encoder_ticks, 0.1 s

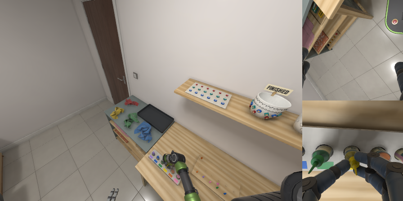R joints -4 -11 89 32 -58 117, 408 -155 863, -3 -6 -100, -57 -82 7, 4, tips 0 -12 144, 12 11 146, -12 7 146. L joints -6 -56 137 0 -92 1, 166 212 1011, 48 -5 -88, -87 8 -48, 126, tips 0 75 145, 12 -74 147, -12 -74 147. Torso joints 829. Base. Camera 114 -3 1845, 76 -3 -65, -4 -100 0
2000,1928,3060,2413,1389,3377,4,0,-12,144,12,11,146,-12,7,146,1980,1407,3611,2051,998,2057,126,0,75,145,12,-74,147,-12,-74,147,829,0,0,2048

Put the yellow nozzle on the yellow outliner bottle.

1944,1901,3078,2202,1565,3827,0,0,-3,140,12,3,143,-12,2,144,1977,1407,3611,2052,998,2059,126,0,75,145,12,-74,147,-12,-74,147,829,0,0,2048
